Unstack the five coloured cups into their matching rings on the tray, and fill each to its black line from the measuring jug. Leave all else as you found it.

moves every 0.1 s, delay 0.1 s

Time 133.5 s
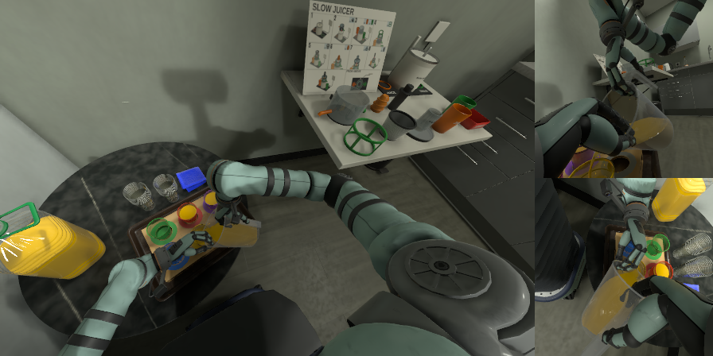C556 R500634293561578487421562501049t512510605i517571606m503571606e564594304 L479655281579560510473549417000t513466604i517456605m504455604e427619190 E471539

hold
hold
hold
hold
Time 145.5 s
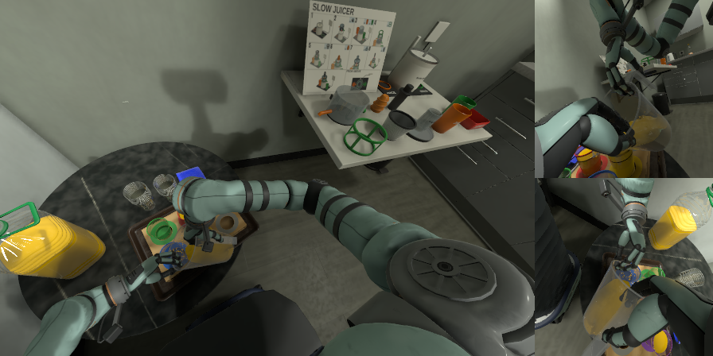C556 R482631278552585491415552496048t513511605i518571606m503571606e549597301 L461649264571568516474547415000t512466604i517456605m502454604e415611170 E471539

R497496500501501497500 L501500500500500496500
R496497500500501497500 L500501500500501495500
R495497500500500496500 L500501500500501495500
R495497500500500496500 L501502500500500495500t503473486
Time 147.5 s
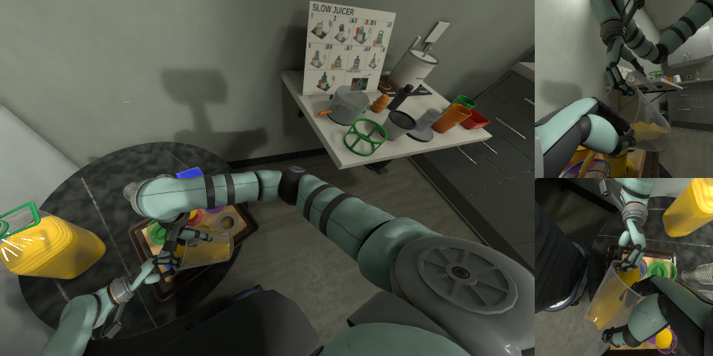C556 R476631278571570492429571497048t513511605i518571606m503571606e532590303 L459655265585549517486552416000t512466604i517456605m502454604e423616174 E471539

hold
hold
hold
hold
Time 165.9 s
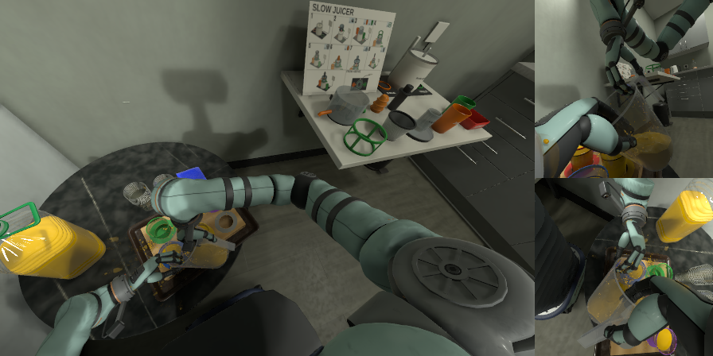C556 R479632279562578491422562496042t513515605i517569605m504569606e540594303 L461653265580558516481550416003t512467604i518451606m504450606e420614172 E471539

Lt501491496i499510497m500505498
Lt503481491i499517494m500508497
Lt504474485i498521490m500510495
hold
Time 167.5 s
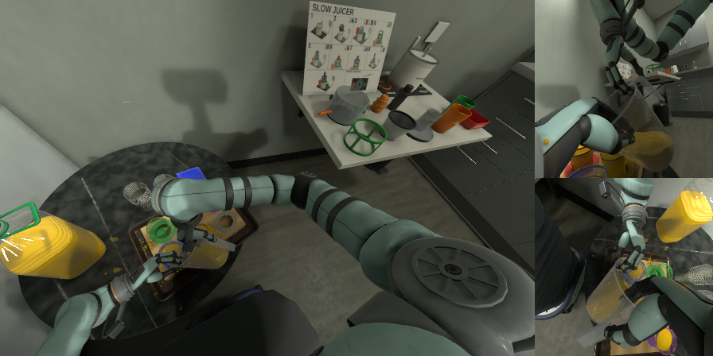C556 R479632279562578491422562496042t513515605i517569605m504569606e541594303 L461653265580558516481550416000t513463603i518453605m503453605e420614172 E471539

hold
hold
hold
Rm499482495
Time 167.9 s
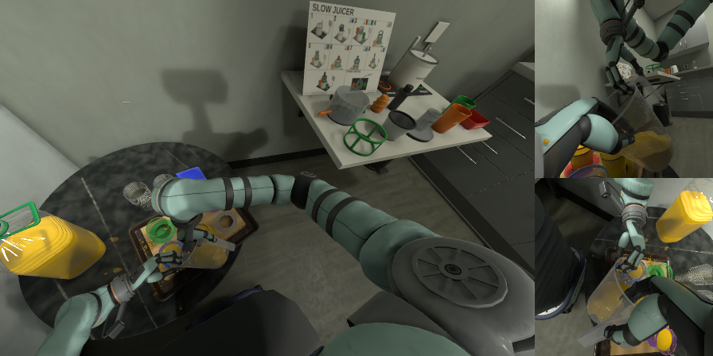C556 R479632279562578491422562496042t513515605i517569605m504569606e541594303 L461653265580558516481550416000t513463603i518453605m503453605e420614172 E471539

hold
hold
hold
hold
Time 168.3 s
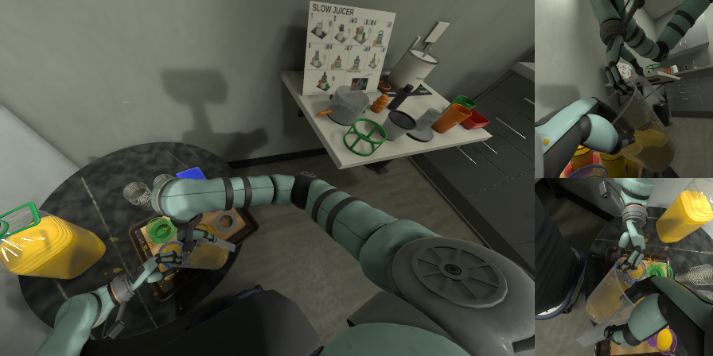C556 R479632279562578491422562496042t513515605i517569605m504569606e540594303 L461653265580558516481550416000t513462603i518453605m503453605e420614172 E471539

hold
Lt503477487i498520490
hold
hold
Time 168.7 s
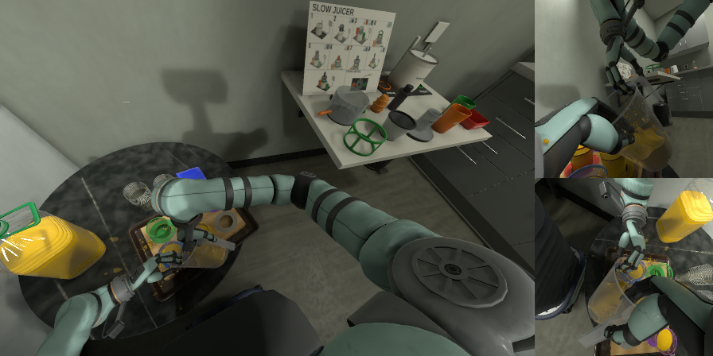C556 R479632279562578491422562496042t513515605i517570605m504569606e541594303 L461653265580558516481550416000t513462603i518453605m503453605e420614172 E471539

hold
hold
hold
R503496501500500501500 L503496500500500501500
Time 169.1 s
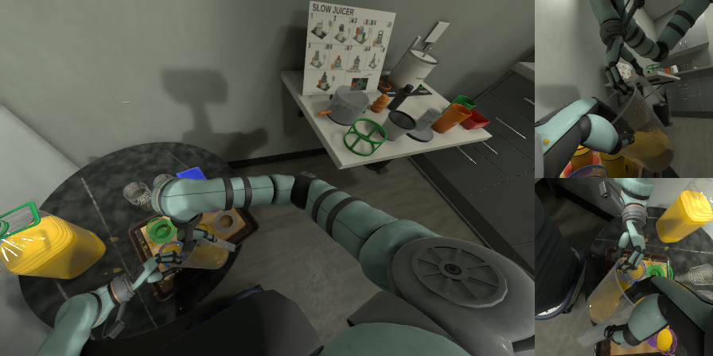C556 R479632279562578491422562496041t513515605i517569605m504569606e541594303 L461653265580558516481550416000t512462603i517453605m503453605e420614172 E471539

R507494501501500502500 L505493501501500503500
R513491502501500504500 L509490503501500504500
R518489505501501506500e522502502 L514487505500500506500
R522489508500501508500e529504500 L517485507500501508500
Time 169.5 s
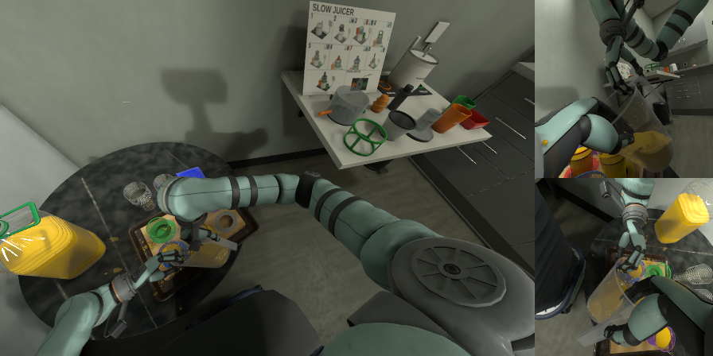C556 R482630279560580492420560497041t513516605i517570605m504569606e545594304 L463651266578561517479550416000t512462603i517453605m503452605e420614172 E471539

R525489510500500509500e535504499 L519484509501501509500
R528491513501500510500e539505494 L521484513501500510500
R530493515501500511500e544508489 L522485516501500511500
R530497517501500512500e545509482 L522488518501500512500
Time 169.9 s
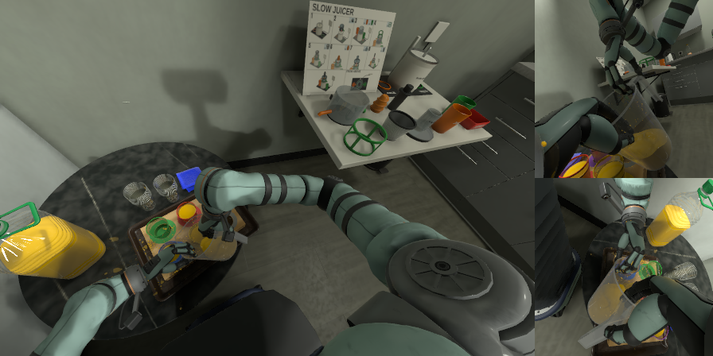C556 R492627284548587492412548497041t513516605i517570605m504569606e561596303 L470645271569571516472547416000t512462603i517453605m503452605e415612176 E471539

R529501520502501512500e544510477 L521491520501500513500
R527505521502501512500e541510472 L520494521502500513500
R524509521501500513500e536510468 L518497522502500513500
R521511522501500513500e530510467 L515500523501500513500
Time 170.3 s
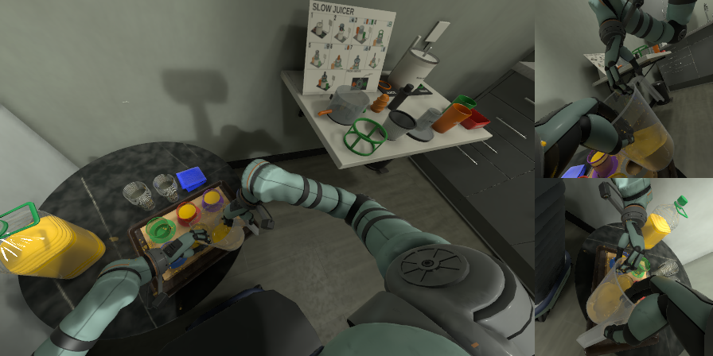C556 R504628292531595493405531498041t513516605i517570605m504569606e582601293 L479642280555582518463542417000t512462603i517453605m503452605e416614187 E471539

R519514521502500513500e522509467 L513502522501500513500
R515515519502500512500e515510470 L510504519501500513500
R511515516502500512500 L508505517501500512500
R508515513502500511500 L505506514501500511500t503478488i499521489
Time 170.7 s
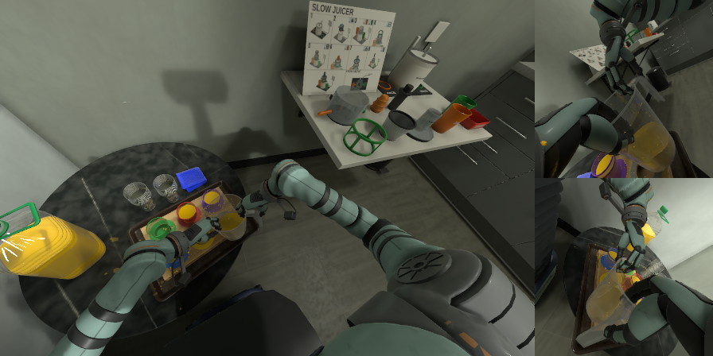C556 R511635302512599494401512498041t513516605i517570605m503569606e593605278 L484644290538591518455535418000t512462603i517453605m503452605e425618197 E471539

R505514512502501509500 L502505512501500510500
R500510509501501506500 L499504509501500506500
R496506506501500503500 L496504506501500503500
R496503504 L495502504
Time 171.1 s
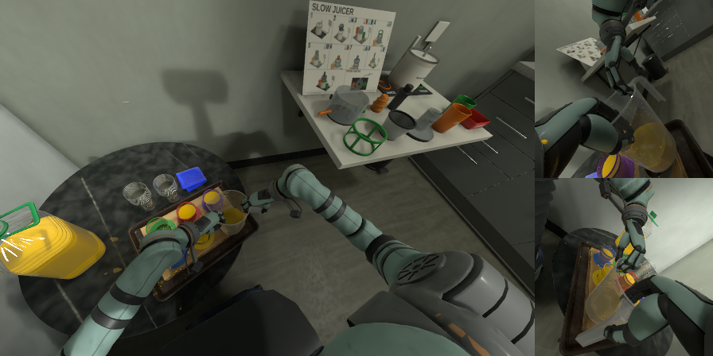C556 R513642308499600495400499499041t513515605i517569605m503569606e595609270 L485648295525595519451530418000t512462603i518453605m503453605e429619203 E471539

R496500502 L496501502
hold
L499498499
hold
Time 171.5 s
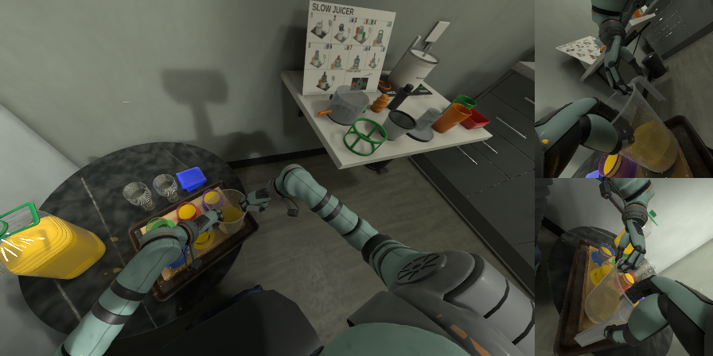C556 R512644309499600496400499499041t513515605i517569605m503569606e593609270 L483649297525595520451530418000t512462603i518453605m503453605e428618204 E471539

hold
hold
hold
hold
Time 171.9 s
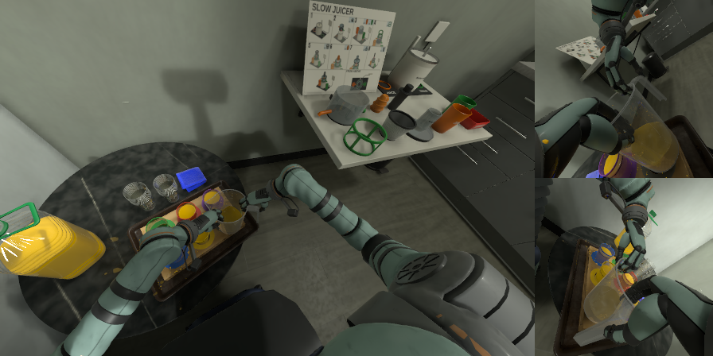C556 R512644309499600496400499499041t513515605i517569605m503569606e593609271 L483649297525595520451530418000t512462603i518453605m503453605e428618204 E471539

hold
hold
Rt501528492i501486498
hold
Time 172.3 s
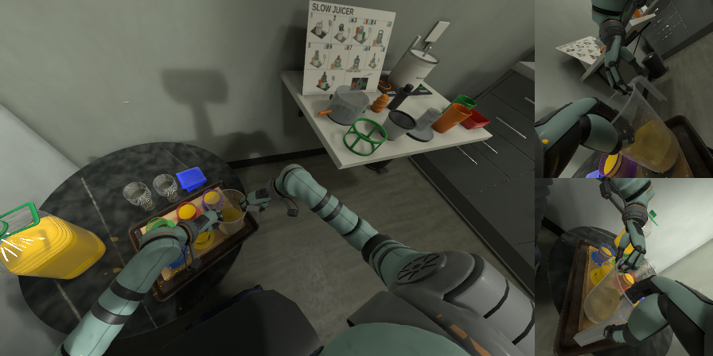C556 R512644309499600496400499499041t514515605i517570605m503569606e593609271 L483649297525595520451530418000t512462603i518453605m503453605e428618204 E471539

hold
hold
hold
hold
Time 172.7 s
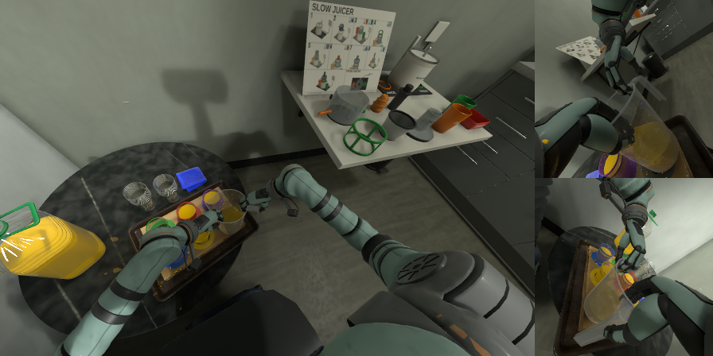C556 R512644309499600496400499499041t514515605i518569605m503569606e593609270 L483649297525595520451530418000t513462603i518453605m503453605e428618204 E471539

hold
hold
hold
hold
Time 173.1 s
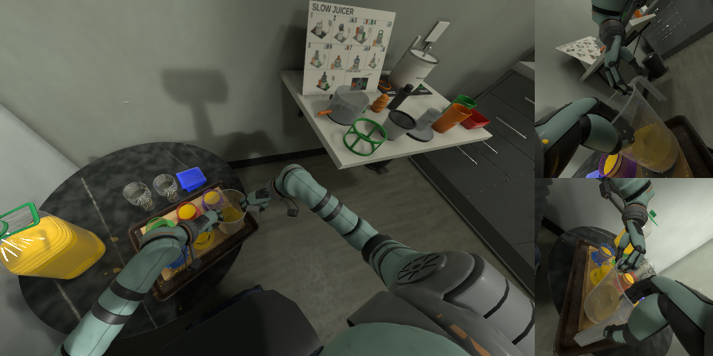C556 R512644309499600496400499499041t514515605i518569605m503569606e593609270 L483649297525595520451530418000t513462603i518453605m503453605e428618204 E471539

hold
hold
hold
hold
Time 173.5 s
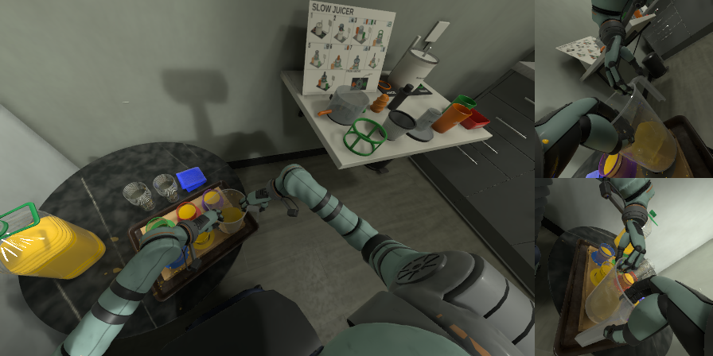C556 R512644309499600496400499499041t514515605i518569605m503569606e593609270 L483649297525595520451530418000t513462603i518453605m503453605e428618204 E471539

Rt500529491
Lt502478489i498522489m501509496
hold
hold
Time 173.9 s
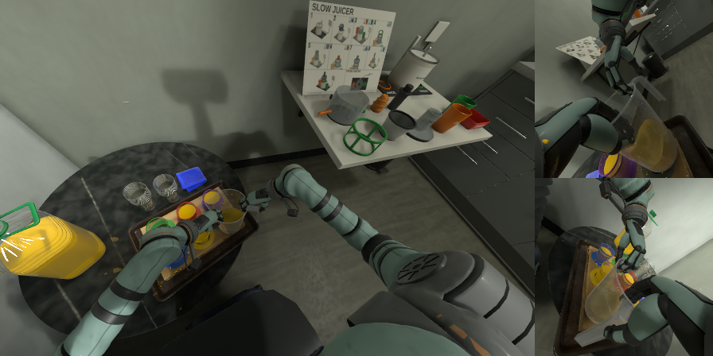C556 R512644309499600496400499499041t513515605i518569605m503569606e593609270 L483649297525595520451530418000t512463603i518453605m503453605e428618204 E471539

hold
hold
R500498499
R500500499501500501500 L500501498501500500500
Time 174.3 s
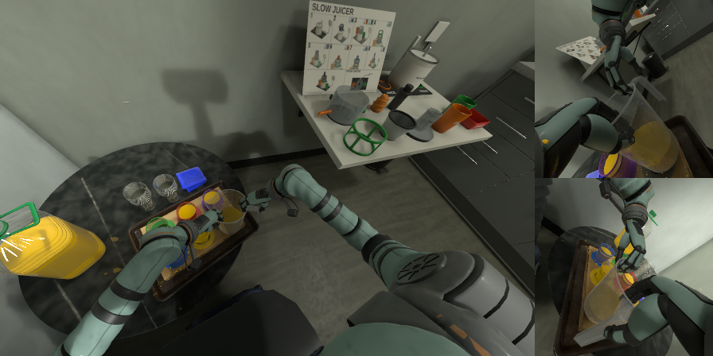C556 R512644309499600496400499499041t513515605i518569605m503569606e593609270 L483649297525595520451530418000t512463603i518454605m504453605e428618204 E471539

R501503498502500501500 L500504498502500501500
R501504497503500502500 L499505498503500502500
R500504498504500502500 L499506498504500501500
R500504498 L499506498503500501500
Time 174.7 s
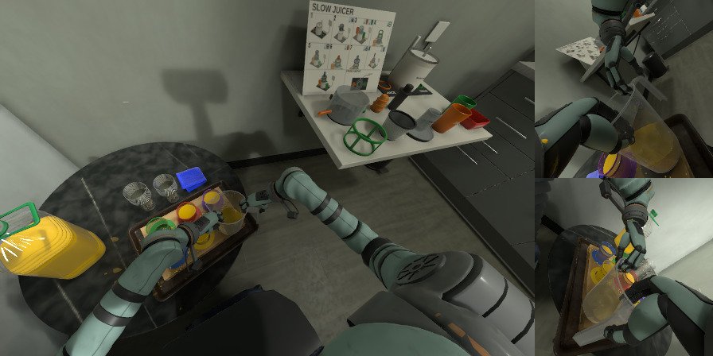C556 R512646309497600498400497499041t513515605i518569605m503569606e593610268 L483651297523595522450531419000t512463603i518454605m504453605e429619203 E471539

R500504498502500501500 L499505498
R501503499 L500503498
R501501499 L500502499
R500500499
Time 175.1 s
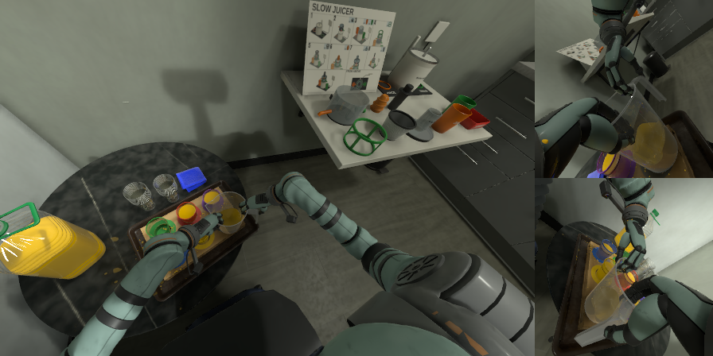C556 R512648309496600501400496499041t513515605i518569605m503569606e593611265 L483654297523594525450533420000t512463603i518454605m504453605e429619202 E471539

R500500500 L499501499
R500500500
L500501499
hold
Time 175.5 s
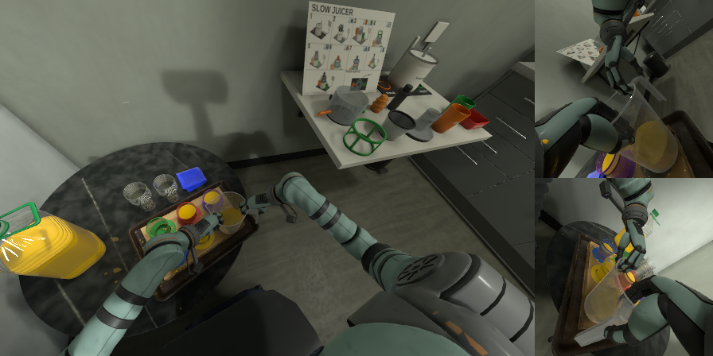C556 R511649309496600502400496499042t513515605i518569605m503569606e592612266 L483654297523594525450533420000t512463603i518454605m504453605e429619203 E471539

hold
hold
hold
hold
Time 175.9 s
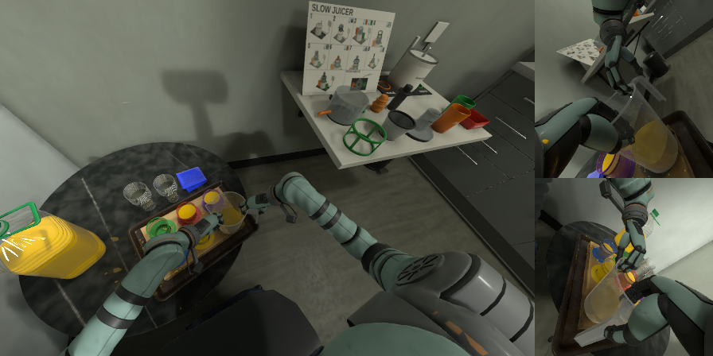C556 R512649309496600502400496499042t513515605i518569605m503569606e592612266 L483654297523594525450533420000t512463603i518454605m504453605e429619203 E471539

hold
hold
hold
hold
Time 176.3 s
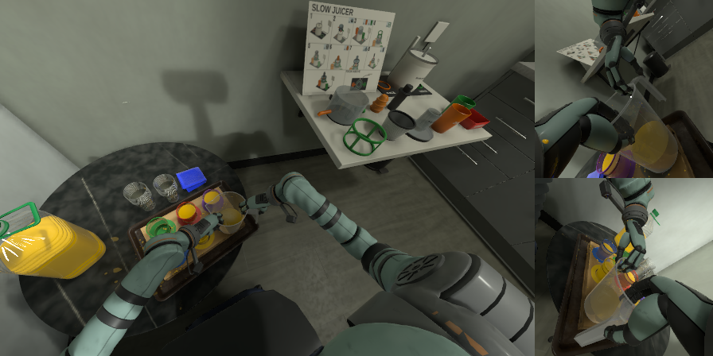C556 R512649309496600502400496499042t513515605i518569605m503569606e593612266 L483654297523594525450533420000t512463603i518454605m504453605e429619203 E471539

hold
R500496499500500502500
hold
hold
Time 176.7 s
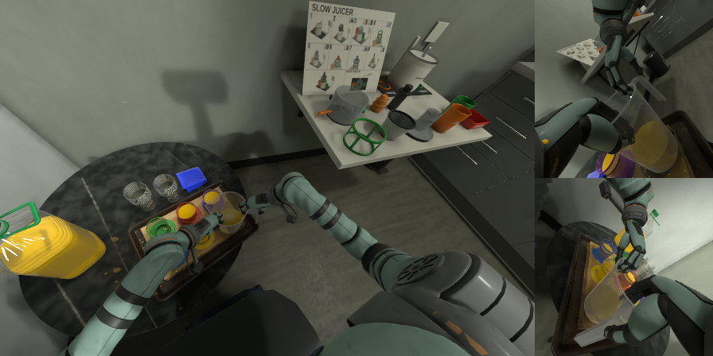C556 R512648309495600501400495499041t513515605i518569605m503569606e593612265 L483654297523594525450533420000t512463603i518454605m504453605e429619202 E471539

hold
R500496499500500502500
hold
hold
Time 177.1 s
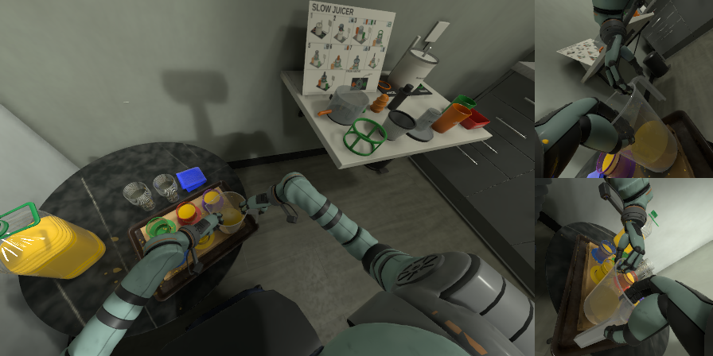C556 R512648309494600501400494499041t513515605i518569605m503569606e593611265 L483654297523594525450533420000t512463603i518454605m504453605e429619202 E471539

hold
Rt501527492m500485496
R500500499500500499500t500513498i500494500m500492499
Rt500499500i500501500m500500501
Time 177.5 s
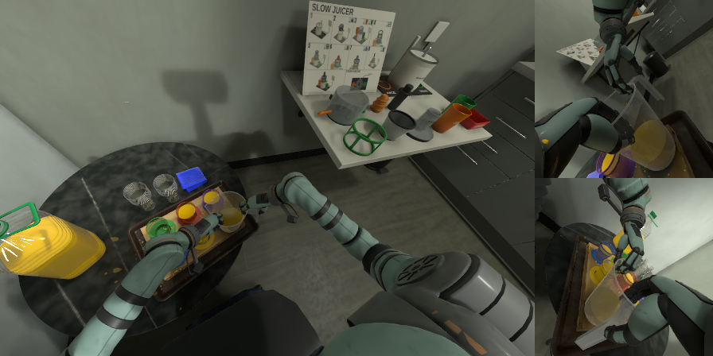C556 R512648309494600501400494499042t513515605i518569605m503569606e593611265 L483654297523594525450533420000t512463603i518454605m504453605e429619202 E471539

Rm500501500
Rt500499500i500502500m500502500
Rt500499500i500502500m500502499
Rt500497500i500503500m500503500
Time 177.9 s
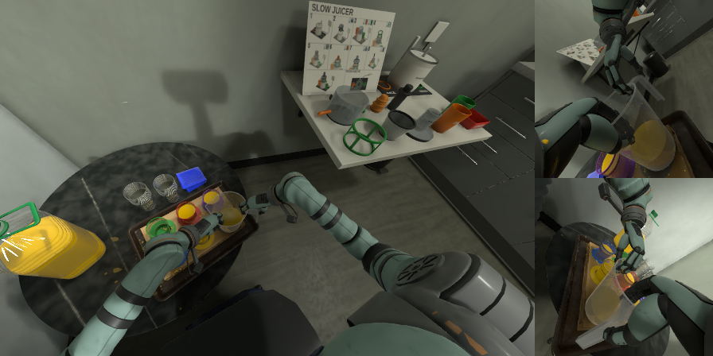C556 R512648309495600501400495499046t513513605i518571605m503571606e593611265 L483654297523594525450533420000t512463603i518454605m504453605e429619202 E471539

Rt500488499i500509500m500508499
Rt500486499i500511500m500510499
Rt500489499i500507500m500506499
Rt500495500i500501500m500501500
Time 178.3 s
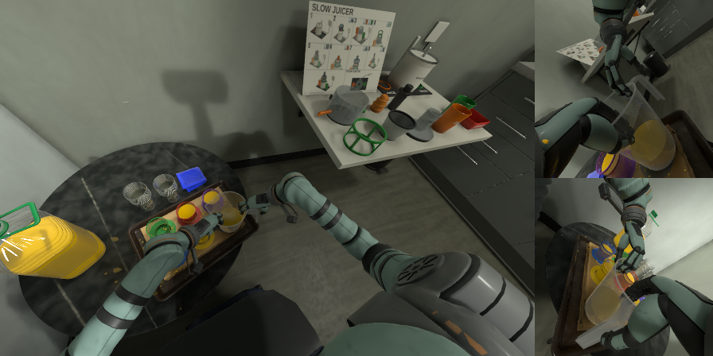C556 R512648309495600501400495499062t513504604i518580605m503578606e593611265 L483654297523594525450533420000t512463603i518454605m504453605e429619202 E471539

Ri500497500
Ri500497500
Rt500501500m500499500
hold
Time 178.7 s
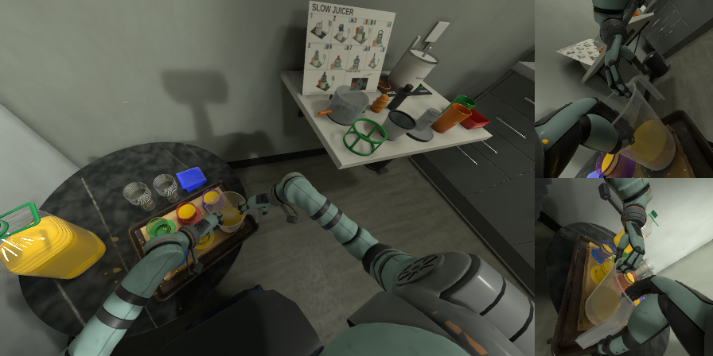C556 R512648309495600501400495499068t513499604i518580605m503579606e593611265 L483654297523594525450533420000t512463603i518454605m504453605e429619202 E471539

hold
hold
hold
hold
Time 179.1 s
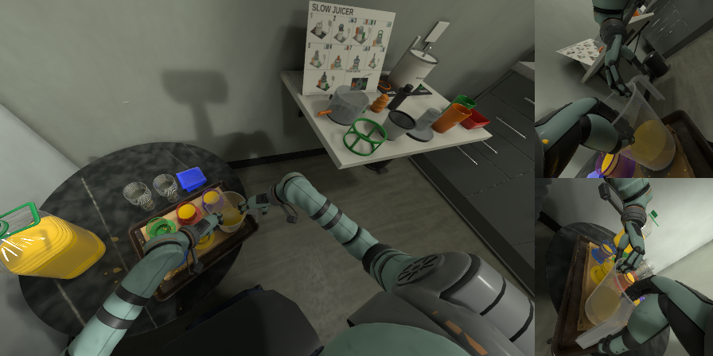C556 R512648309495600501400495499066t513500604i518579605m503579605e593611265 L483654297523594525450533420000t512463603i518454605m504453605e429619202 E471539

R500499500500500498500
R500499500500500497500
R499499500500500498500
hold
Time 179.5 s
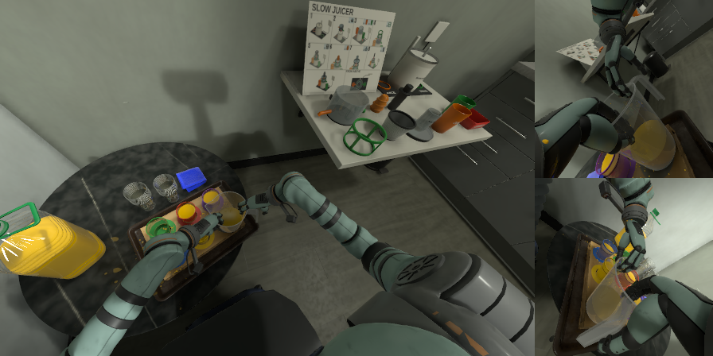C556 R512648309497600501400497499066t513500604i518579605m503579605e593611266 L483654297523594525450533420000t512463603i518454605m504453605e429619202 E471539

hold
L500498499500500500500t503478488i498521488
hold
hold
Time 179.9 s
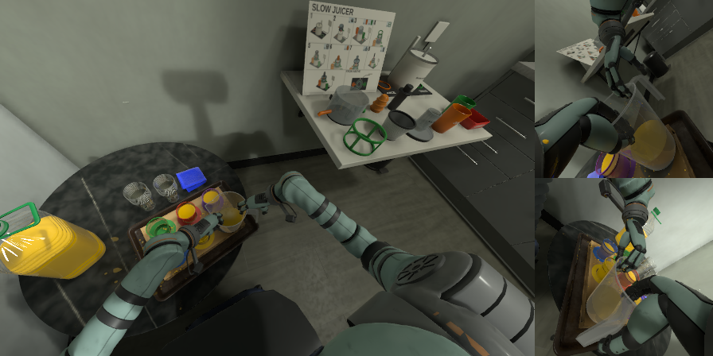C556 R511649309498600501400498499066t513500604i518579605m503579605e592611267 L483654297522594525450533420000t512463603i518454605m504453605e429619202 E471539

L500499499
hold
Lt502487494i498511495m500504498
Lt500499500i500501500m500501500
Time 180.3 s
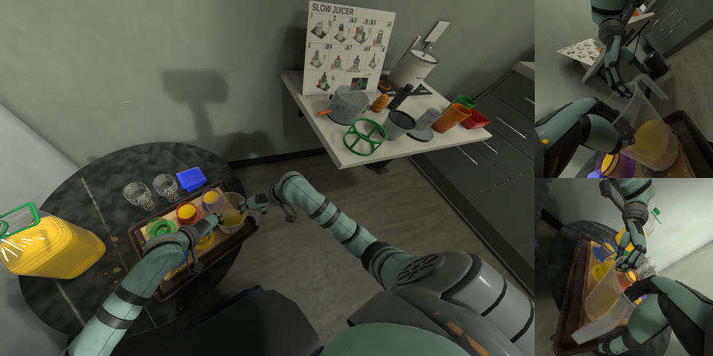C556 R512648309498600501400498499066t513500604i518579605m503579605e593611266 L483654297523594525450533420000t512464603i519455605m504453605e429619202 E471539

Lt500501500i500499500m500499500
Lt500502500i501499500m500498500
Lt500502500i500499500m500498500
Lt500503500i500498500m500497500
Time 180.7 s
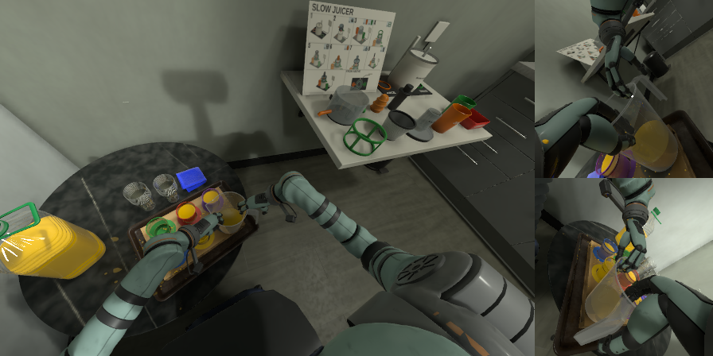C556 R512648309498600501400498499066t513500604i518579605m503579605e592611266 L483654297522594525450533420001t512465604i518452606m504452605e429619202 E471539

Lt500510500i500492499m500492500
Lt500514501i500487499m500489500
Li500490500m499492500
Li499495500
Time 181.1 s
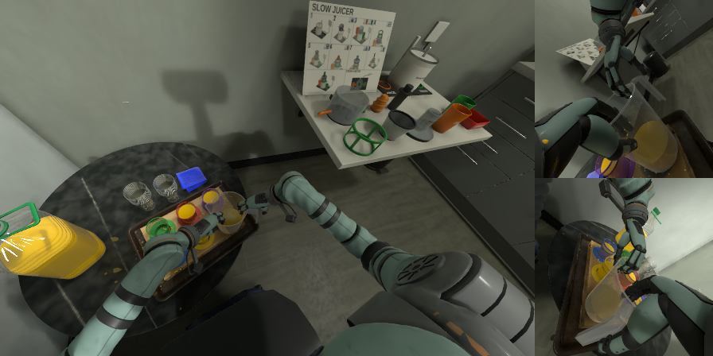C556 R512648309498600501400498499066t513500604i518579605m503579605e593611266 L483654297522594525450533420015t512473604i518445605m504445605e429619202 E471539

Lt501503500
Lt501502500
R500500499502500500500 L501499499500500501500
R501503499505500500500 L501499500499500504500t500501500
